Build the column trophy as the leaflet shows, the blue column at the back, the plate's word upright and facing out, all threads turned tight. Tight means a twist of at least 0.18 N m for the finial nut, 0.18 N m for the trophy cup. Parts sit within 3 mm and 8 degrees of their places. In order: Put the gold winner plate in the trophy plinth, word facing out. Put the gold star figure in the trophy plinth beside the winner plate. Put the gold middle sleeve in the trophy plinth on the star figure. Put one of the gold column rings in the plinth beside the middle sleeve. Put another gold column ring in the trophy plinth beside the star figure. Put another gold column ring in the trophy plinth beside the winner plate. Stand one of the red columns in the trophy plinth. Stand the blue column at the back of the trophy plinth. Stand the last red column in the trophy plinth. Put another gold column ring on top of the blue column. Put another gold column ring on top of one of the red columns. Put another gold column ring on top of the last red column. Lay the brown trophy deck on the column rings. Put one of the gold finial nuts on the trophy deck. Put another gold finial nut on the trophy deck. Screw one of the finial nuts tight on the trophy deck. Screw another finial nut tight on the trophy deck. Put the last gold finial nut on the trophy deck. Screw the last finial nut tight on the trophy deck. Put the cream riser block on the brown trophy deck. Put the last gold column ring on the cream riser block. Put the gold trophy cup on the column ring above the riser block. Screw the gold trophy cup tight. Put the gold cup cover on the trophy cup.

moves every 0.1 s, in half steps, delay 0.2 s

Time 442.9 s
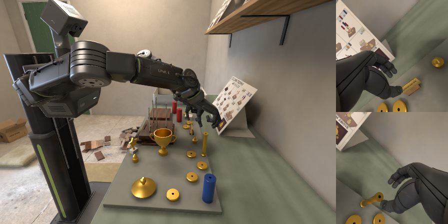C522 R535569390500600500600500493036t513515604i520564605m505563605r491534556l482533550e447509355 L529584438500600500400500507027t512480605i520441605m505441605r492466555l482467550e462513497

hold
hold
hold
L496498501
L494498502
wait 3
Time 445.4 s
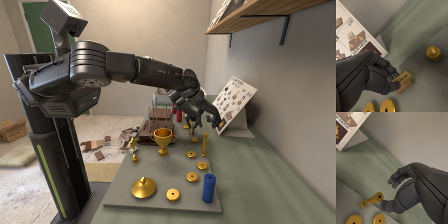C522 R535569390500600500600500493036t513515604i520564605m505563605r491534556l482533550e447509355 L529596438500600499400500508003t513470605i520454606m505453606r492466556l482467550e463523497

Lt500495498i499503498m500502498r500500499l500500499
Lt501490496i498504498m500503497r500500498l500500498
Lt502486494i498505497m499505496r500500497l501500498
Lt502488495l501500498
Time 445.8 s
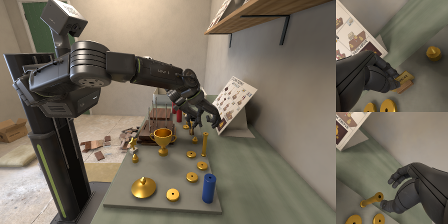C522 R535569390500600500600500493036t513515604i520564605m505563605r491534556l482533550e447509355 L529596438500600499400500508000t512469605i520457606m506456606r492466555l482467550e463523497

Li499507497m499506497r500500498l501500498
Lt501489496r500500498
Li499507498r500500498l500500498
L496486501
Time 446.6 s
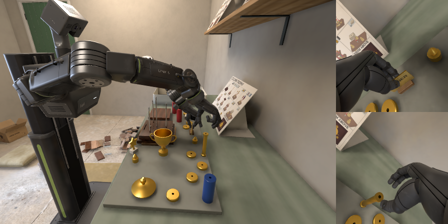C522 R535569390500600500600500493036t513515604i520564605m505563605r491534556l482533550e447509355 L529594438500600500400500508000t513468604i521457606m505456605r492467550l482467545e463522497

L459374501
L447366502r500499499l500499499
L438366503e469420529
L430368501
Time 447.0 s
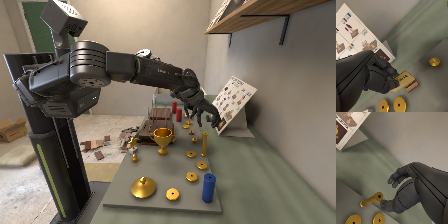C522 R535569390500600500600500493036t513515604i520564605m505563605r491534556l482533550e447509355 L525578438500600499400500508000t512468604i521457605m505456605r492467549l482466544e461513501

L421372499502500499500
L408382498506500500500t502488496m499506497r500499499
L398390497512500499500
L384404495518500499500e446412494
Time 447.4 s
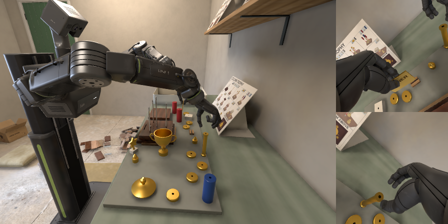C522 R535569390500600500600500493036t513515604i520564605m505563605r491534556l482533550e447509355 L515558438501600499400501508000t512468604i521457605m505456606r492466548l482465543e456501506

L376418493522500496500e428392474
L367438491524500497500e416386461
L361458491524498497500e409390450
L365484492524498497500e420412450
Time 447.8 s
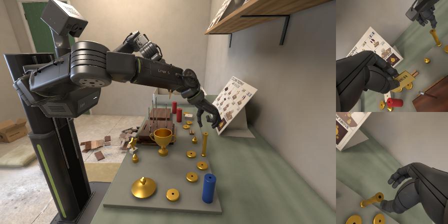C522 R535569390500600500600500493036t513515604i520564605m505563605r491534556l482533550e447509355 L498544438503600508400502508000t512468604i521457606m505456605r492465547l482465543e448487507

L374508495522498498500e439438451
L393536496520500497500e463464450
L412562497516500498500e486484448
L433592498e509502442
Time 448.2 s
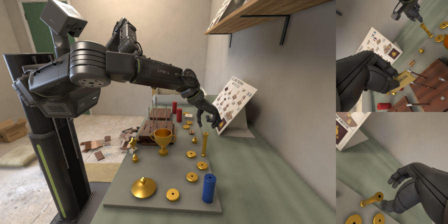C522 R535569390500600500600500493036t513515604i520564605m505563605r491534556l482533550e447509355 L478541436505598520400503508000t512468604i521457606m505456605r492465547l482465543e435472500

L451614497e526518437
L466632499e551542438
L477638500
L486632502
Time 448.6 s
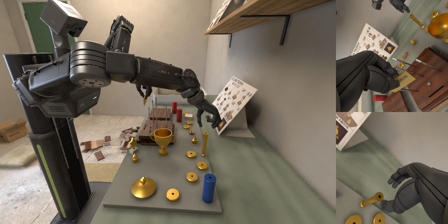C522 R535569390500600500600500493036t513515604i520564605m505563605r491534556l482533550e447509355 L468555436506597525400504508000t512468604i521457606m505456605r492465547l482465543e434471492

L492618502
L494594502e549562461
L494572502500500500500e541554474
L496544501
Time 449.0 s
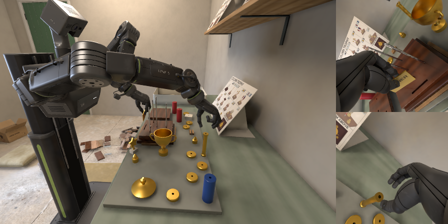C522 R535569390500600500600500493036t513515604i520564605m505563605r491534556l482533550e447509355 L466575436506597525400504508000t512468604i521457606m505456605r492465547l482465543e443479482

hold
hold
Li497507497r499499500
hold
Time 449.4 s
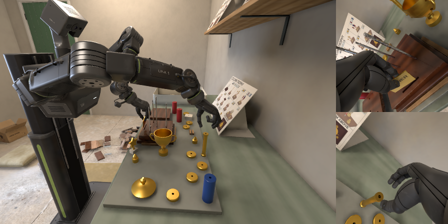C522 R535569390500600500600500493036t513515604i520564605m505563605r491534556l482533550e447509355 L466582436505597525400504508000t512468604i521457606m505456605r492465547l482465543e447486479

hold
L498504501499496496500
L498506501498494492500e512518492
L496510501499492488500e516526489
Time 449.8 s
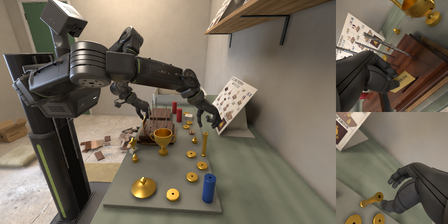C522 R535569390500600500600500493036t513515604i520564605m505563605r491534556l482533550e447509355 L466583436506597525400504508000t512468604i519457605m505456605r491464547l482465543e448486479

L496510501498492486500e520530490
L497512503e519530495
L499510504e518526503
L498508507499498498500e515522508
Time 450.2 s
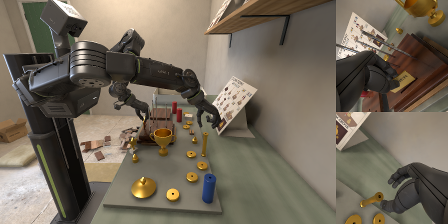C522 R535569390500600500600500493036t513515604i520564605m505563605r491534556l482533550e447509355 L466584436510596525401509504000t512468604i519457605m505456605r491464547l482465543e449489477

L498504509
L497504511
L496502514
L496502516e497494503
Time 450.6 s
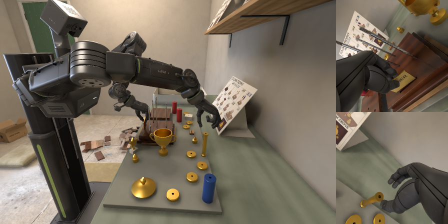C522 R535569390500600500600500493036t513515604i520564605m505563605r491534556l482533550e447509355 L466585436511596525401511503000t512468604i519457605m505456605r491464547l482465543e452492478

L495500518e492488500
L497500518
L496500516
L497500511
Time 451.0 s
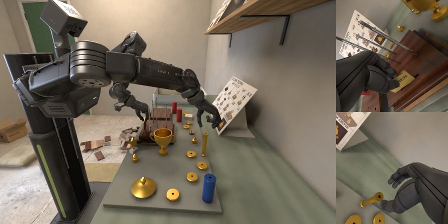C522 R535569390500600500600500493036t513515604i520564605m505563605r491534556l482533550e447509355 L465586439511596525401511503000t512468604i519457605m505456605r491464547l482465543e451491479

L500502508
L501502502
L499502498
hold
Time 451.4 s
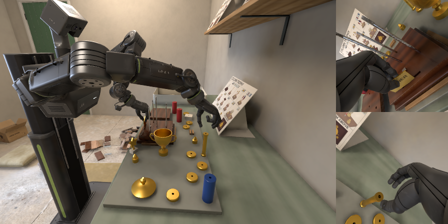C522 R535569390500600500600500493036t513515604i520564605m505563605r491534556l482533550e447509355 L465586440511596525401511503000t512468604i519457605m505456605r491464547l482465543e451491479

hold
L498500501
hold
hold
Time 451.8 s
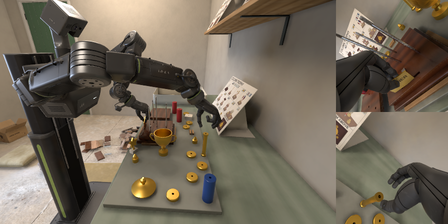C522 R535569390500600500600500493036t513515604i520564605m505563605r491534556l482533550e447509355 L465586440511596525401511503000t512468604i519457605m505456605r491464547l482465543e451491479

hold
L498500494494500500500i499506498
L497500490488500501500
L498500486482500501500
L498500486480498501500
L497502490477500500500
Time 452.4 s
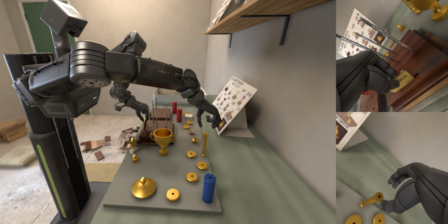C522 R535569390500600500600500493036t513515604i520564605m505563605r491534556l482533550e447509355 L465587439511597522401511503000t512468604i520457606m505456605r491464547l482465543e451491479

L497502497475500501500
L497504505473500501500
L498506509473500501500e510512545
L499508511480500501500e508510535
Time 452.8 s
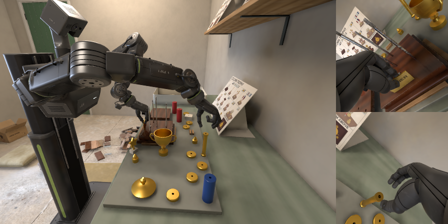C522 R535569390500600500600500493036t513515604i520564605m505563605r491534556l482533550e447509355 L465587437510599508401510501000t512468604i520457606m505456605r491464547l482465543e453493484

L498510509
L497512505
L499512502t501491497i499505498m500505498
Lt500497499i500502499m500502499
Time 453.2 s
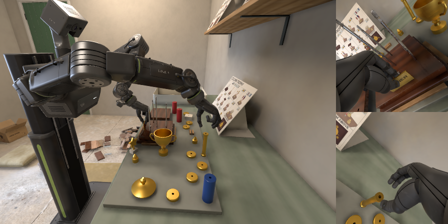C522 R535569390500600500600500493036t513515604i520564605m505563605r491534556l482533550e447509355 L465588438510600500400510500000t512468604i520457606m505456605r491464547l482465543e454494488

Lt500501500i500499500m500499500
Lt500501500i500498500
Lt500502500i500498500m500498500
Lt500502500i500497500m500497500
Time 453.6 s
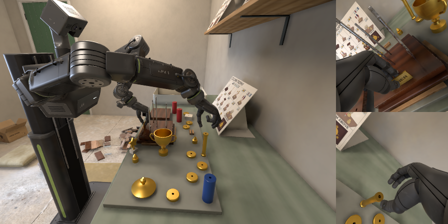C522 R535569390500600500600500493036t513515604i520564605m505563605r491534556l482533550e447509355 L465590438510600500400510500001t512469604i520456606m505455606r491464547l482465543e455495488

Lt500505500i499493500m500493500r500501501l500500501
Lt501506500i500491500m500492500r500501504l500500502
Lt501504500r500501503l500501503
Lr500501505l501502505
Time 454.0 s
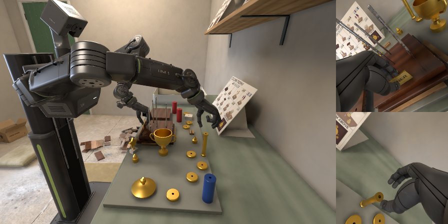C522 R535569390500600500600500493036t513515604i520564605m505563605r491534556l482533550e447509355 L466590438510600500400510500010t512473605i520451606m505450606r491465548l481465543e455495488

L498496501t500501500
L496488501500502500500t500506500i500495500m501495500r500501504l500500502
L496472501499504498500r500500502l500500501
L496448501498512494500t500504500l500500501
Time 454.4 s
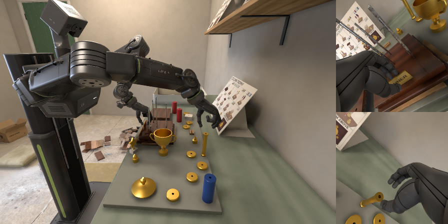C522 R535569390500600500600500493036t513515604i520564605m505563605r491534556l482533550e447509355 L466590438510600500400510500018t513476604i520445606m505445606r491466553l482467548e455495488

L496422499499520490500e465444537
L493398491498530486500e451430547
L491386484497534482500e441426550
L487392466497534482500e446436536
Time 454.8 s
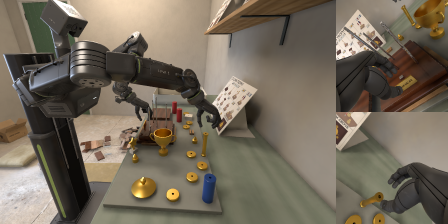C522 R535569390500600500600500493036t513515604i520564605m505563605r491534556l482533550e447509355 L465582437513599498401513507027t512481604i520441606m506441606r491466555l482467549e452491492

L483410453497534482500e455452517
L479434431495532483500e473470485
L474456414495534483500e489486460
L472484398493536483500e506504432
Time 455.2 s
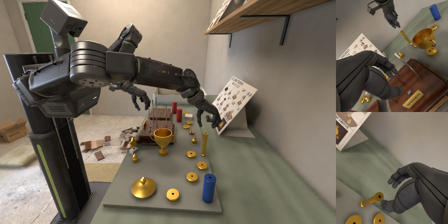C522 R535569390500600500600500493036t513515604i520564605m505563605r491534556l482533550e447509355 L464566432521598494405522524027t512481604i520441606m506441606r491466555l482467549e444480497

L471510388493538481500e522524413
L472540385491540482500e540552404
L473562389489538482500e561592413
L478578400490530488500e573622426
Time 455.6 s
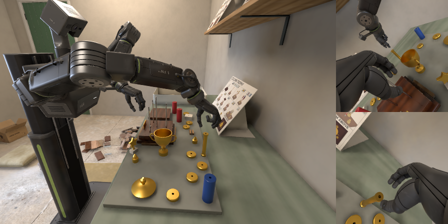C522 R535569390500600500600500493036t513515604i520564605m505563605r491534556l482533550e447509355 L461563416529595487414531540027t512481604i520441606m506441606r491466555l482467549e443479489

L483582416e573636440
L487570439e556620455
L491554459e538592471
Le521558486
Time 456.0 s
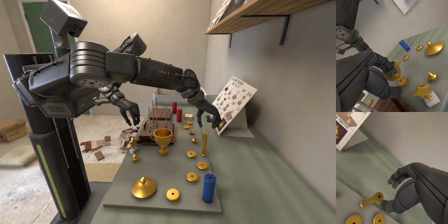C522 R535569390500600500600500493036t513515604i520564605m505563605r491534556l482533550e447509355 L458574401532593479423538551027t512481604i520441606m506441606r491466555l482467549e452494476

L495516491
hold
hold
hold
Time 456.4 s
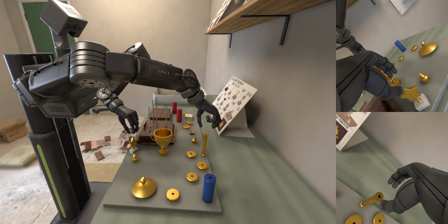C522 R535569390500600500600500493036t513515604i520564605m505563605r491534556l482533550e447509355 L457579397532592478424539552027t512481604i520441606m506441606r491466555l482467549e457505472

hold
hold
hold
hold
L499500504
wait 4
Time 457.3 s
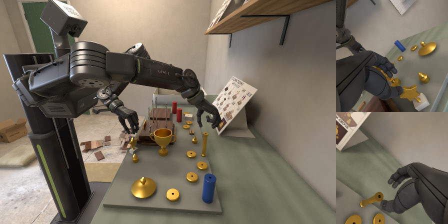C522 R535569390500600500600500493036t513515604i520564605m505563605r491534556l482533550e447509355 L457580397532592478424539552027t512481604i520441606m506441606r491466555l482467549e457505472

L500520500499500498500e513530503
L500540500e522560504
L500558500e526584503
L501564502t500497500i500504500m500504500e525592510
L499552502t500495500i500506500m500506500e520578511
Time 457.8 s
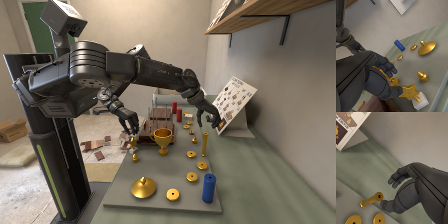C522 R535569390500600500600500493036t513515604i520564605m505563605r491534556l482533550e447509355 L458582397532592478424539552027t512481604i520441606m506441606r491466555l482467549e458509472

L499536502t500495500i500506500m500506500e514558513
Lt500495500i500506500m500506500e506534507
Lt500496500i500506500m500506500
Lt500496500i500506500m500506500
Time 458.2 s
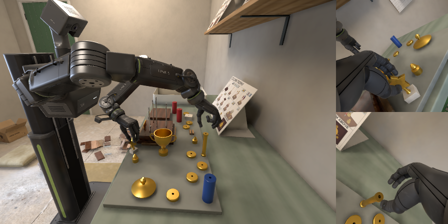C522 R535569390500600500600500493036t513515604i520564605m505563605r491534556l482533550e447509355 L458591397532592478424539552017t513476604i520447606m506447606r491466555l482467549e462522473

Lt500496500i500507500m500506500
Lt500495500i500507499m500506499
Lt500496499i499503499m499502499
Lt501490496i498504497m499503497r500500499l501500499
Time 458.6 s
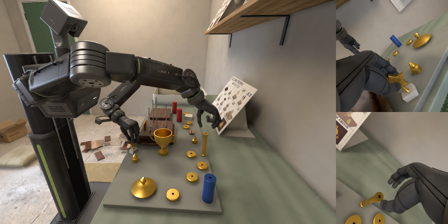C522 R535569390500600500600500493036t513515604i520564605m505563605r491534556l482533550e447509355 L458592397533592478424539551007t513473605i520453606m506453606r491466555l482467549e462523473

Lt502484494i498506497m499506496r500500497l501500498
hold
Li499507497m500507497l500500498
Lr500500498l500500498
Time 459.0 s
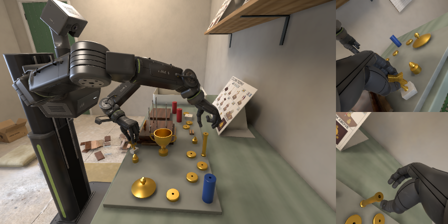C522 R535569390500600500600500493036t513515604i520564605m505563605r491534556l482533550e447509355 L458592397533592478424539551004t513471604i520454605m505454605r491466554l482467548e462523473

Lm499507497r500500498
Li498506498r500500498l501499498
L499486502
L499470504r500499498l500500498
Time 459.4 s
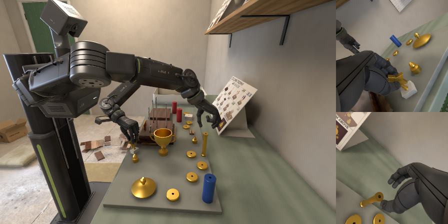C522 R535569390500600500600500493036t513515604i520564605m505563605r491534556l482533550e447509355 L458592397533592478424539551003t513471604i520455605m506454605r491466551l482467546e462523473

L502438514
L507410525e494426545
L513384538500498500500m500506497r500499498l500499499e477378552
L518370549500494500500e463358562
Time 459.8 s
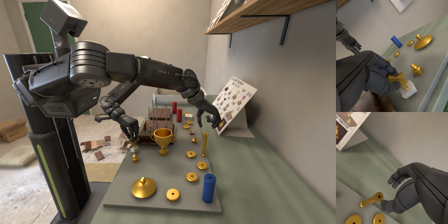C522 R535569390500600500600500493036t513515604i520564605m505563605r491534556l482533550e447509355 L458587397532592478424539551004t513471604i520455605m505455605r492466549l482466544e462518477

L520364557502482501500e444342559
L520362565504470505500e422338555
L523368575504460507500e405342553
L524376585505454509500e401362561
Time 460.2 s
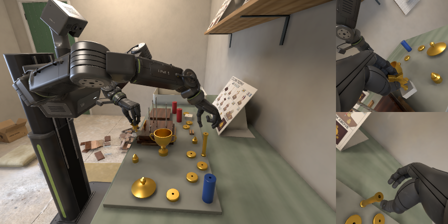C522 R535569390500600500600500493036t513515604i520564605m505563605r491534556l482533550e447509355 L461570404533592479422539549003t513471604i520455605m505455605r492465547l482465543e457502484

L526396594503454510500e412398570
L526420601503456510500e418420571
L529454604503458510500e437450565
L530486600502462508500e451464547
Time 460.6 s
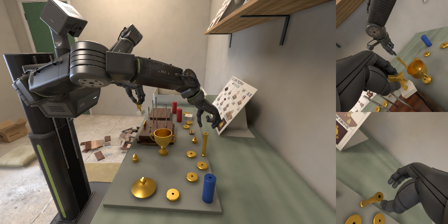C522 R535569390500600500600500493036t513515604i520564605m505563605r491534556l482533550e447509355 L465551416533594488412535532003t513471604i520455605m506455605r492465547l482465543e443480493

L529520583502468508500e471480523
L526548565502474506500t501485495m499505498r500499499e496496499
L522582544501482504500e529520477
L518610528e563552466
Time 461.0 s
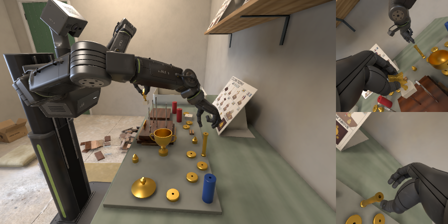C522 R535569390500600500600500493036t513515604i520564605m505563605r491534556l482533550e447509355 L469547431530595495406530514003t513471604i520455605m506455605r492465547l482465543e435473501

L511622516e578572458
R498498501 L507620509e576578454
L501600504e561568458
L499578502e544554465
